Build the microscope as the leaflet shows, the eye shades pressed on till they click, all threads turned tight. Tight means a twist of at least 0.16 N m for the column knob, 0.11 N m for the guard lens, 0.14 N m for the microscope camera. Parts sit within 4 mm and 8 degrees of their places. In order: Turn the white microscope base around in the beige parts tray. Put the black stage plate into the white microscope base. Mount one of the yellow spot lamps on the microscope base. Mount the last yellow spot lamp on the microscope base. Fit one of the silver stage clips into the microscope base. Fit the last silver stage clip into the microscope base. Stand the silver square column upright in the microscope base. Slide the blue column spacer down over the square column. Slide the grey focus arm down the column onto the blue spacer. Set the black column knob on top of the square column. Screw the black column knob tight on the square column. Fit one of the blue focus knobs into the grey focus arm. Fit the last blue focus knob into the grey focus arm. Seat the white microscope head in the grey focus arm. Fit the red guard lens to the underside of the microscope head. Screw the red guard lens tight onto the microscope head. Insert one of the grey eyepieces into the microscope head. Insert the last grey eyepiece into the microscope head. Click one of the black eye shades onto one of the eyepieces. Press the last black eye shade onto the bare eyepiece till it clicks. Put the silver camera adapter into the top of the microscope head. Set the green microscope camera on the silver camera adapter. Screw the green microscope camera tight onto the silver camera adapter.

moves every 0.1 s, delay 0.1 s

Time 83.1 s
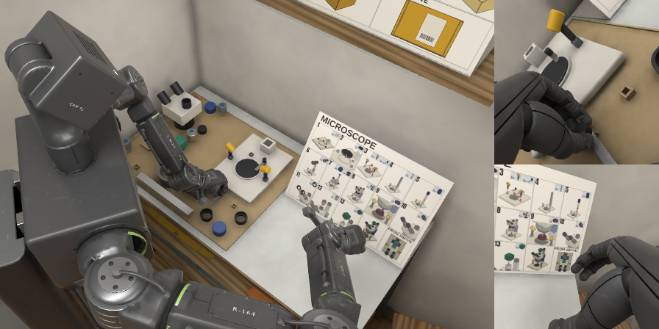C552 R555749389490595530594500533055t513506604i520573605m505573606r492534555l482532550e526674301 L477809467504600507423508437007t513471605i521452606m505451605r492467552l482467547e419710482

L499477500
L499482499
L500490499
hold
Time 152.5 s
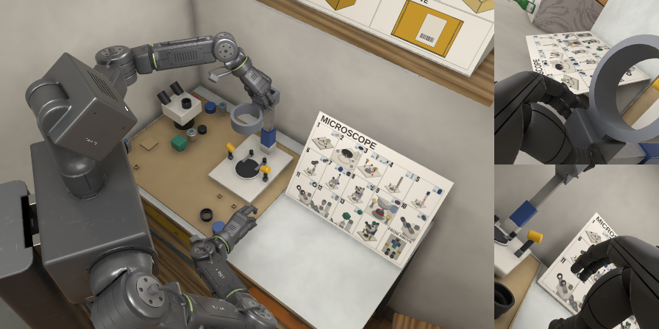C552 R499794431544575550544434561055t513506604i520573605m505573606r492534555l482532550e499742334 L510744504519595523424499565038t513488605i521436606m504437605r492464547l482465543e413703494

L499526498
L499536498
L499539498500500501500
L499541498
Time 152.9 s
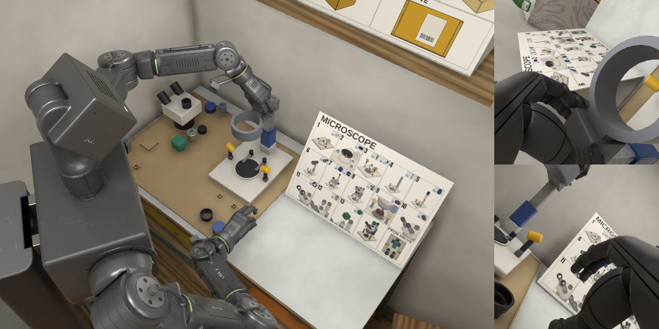C552 R499794431544575550544434561055t513506604i520573605m505573606r492534555l482532550e499742334 L510753504518596523424499565038t513488605i521437606m504437605r492464547l482465543e414706493

L499541499
L499537498
L499530498
L498521498
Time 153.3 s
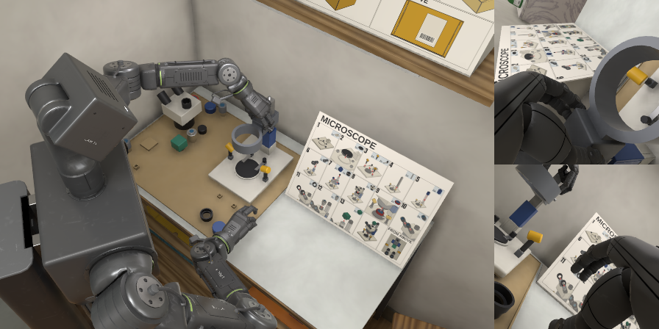C552 R499794431544575550544434561055t513506604i520573605m505573606r492534555l482532550e499742334 L510768504518596523424498565038t513488605i521437606m504437605r492464547l482465543e416712491

L498513499
L498506499
hold
hold
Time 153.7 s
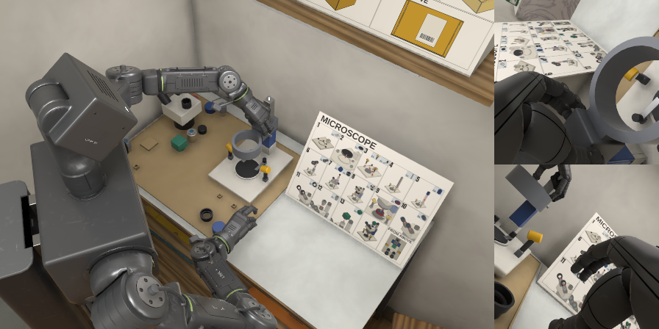C552 R499794431544575550544434561055t513506604i520573605m505573606r492534555l482532550e499742334 L510773504518596523424498565038t513488605i521437606m504437605r492464547l482465543e417715490

hold
L499498498t502472493i498514497m501513496
Lt500492499i499504499m500504499
Lt500501500i500499500m500499500
Lt500501500i501499500m499499500
L499498499t500501500i501498500m499498500
Lt500502500i500498500m500498500
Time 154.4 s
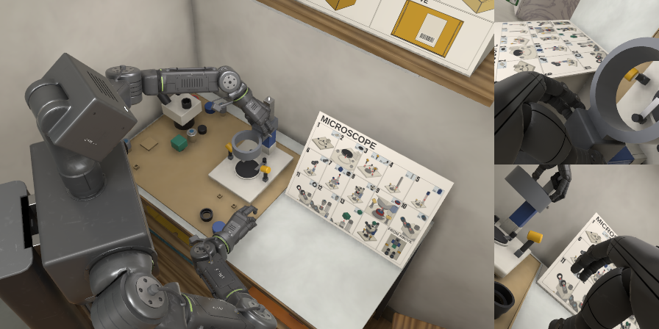C552 R499794431544575550544434561055t513506604i520573605m505573606r492534555l482532550e499742334 L510773504518596523424498565043t513490605i521434606m504435605r492464547l482465543e417715490

Lt500506499i500494500m500494500r500500501l500500501
Lt500507500i499492500m501491500r500501503
Lt500504500i499495500m501494500l501502504
Lt500501500m501498500r500502505l500501503
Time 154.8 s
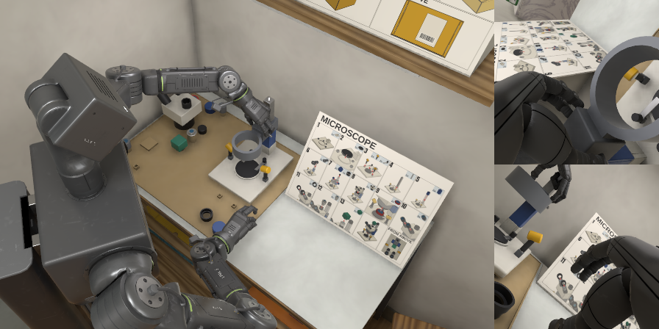C552 R499794431544575550544434561055t513506604i520573605m505573606r492534555l482532550e499742334 L510773504517596523424498565055t513496605i521428606m504428605r492465549l481465544e417715490

L499496498t500496500i500502500m501504500r500501506l501501505
L496485495t500495500i500503500m501505500
L490475495499496500500t500495500i500503500m500505500
L477474499497486501500t500495500i500504500m500503500
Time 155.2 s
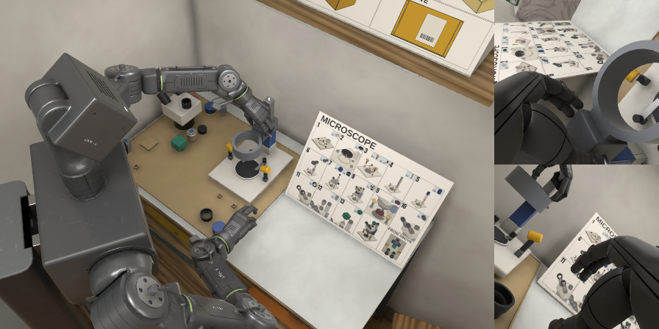C552 R499794431544575550544434561055t513506604i520573605m505573606r492534555l482532550e499742334 L510771503517596523424498565050t513493605i520429606m505430605r492466555l482467549e416715490

L464482506494474502500t500499500i500499500m500501500
L455493513493466503500t500489499i500505499m500506499r500500499
L453502518493463504500t500499500i500502500m500501500r500500501
L456509520495463505500t500487498i499507499m500506499r500500499l500500499
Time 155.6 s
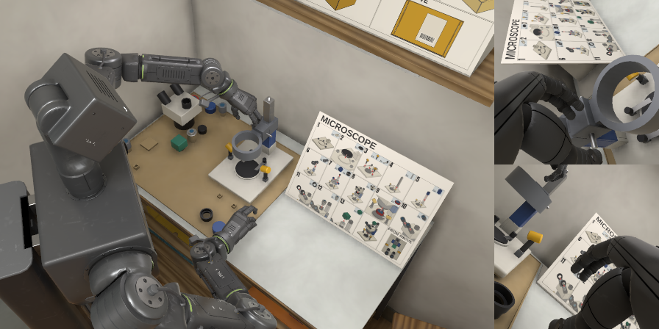C552 R499794431544575550544434561055t513506604i520573605m505573606r492534555l482532550e499742334 L497765506508597521408499540040t513486604i520432605m505435605r492466555l482467550e405704493

L460515522497465507500t500504500i500499500m500498500r500500501l500500501
L463519523499465508500i500499500
L466523524500465509500l500500501
L468527525502463510500
